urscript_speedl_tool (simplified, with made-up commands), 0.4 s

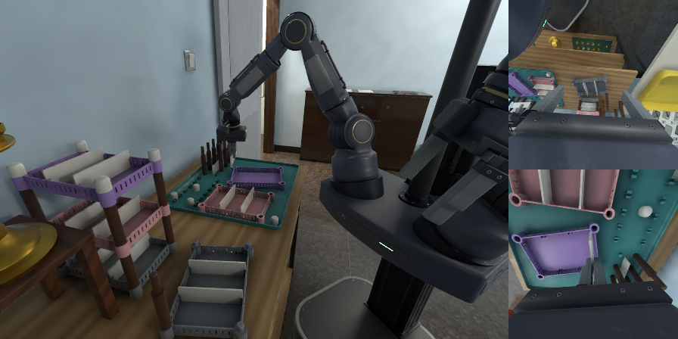R -86 373 909, 0 99 13, -100 -1 8, 3. L 237 169 291, -39 91 12, -29 0 -96, 110. Base. Camera 1273, 0 43 90, 100 0 0

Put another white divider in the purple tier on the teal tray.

right: speedl(in_tool([-0.021, -0.131, 0.134, 0.00, 0.00, -0.06]), a=5)
right: rq_move(255)
left: speedl(in_tool([0.000, 0.000, 0.000, 0.00, 0.00, 0.00]), a=5)
left: rq_move(0)
set_base([0.000, 0.000, 0.000])
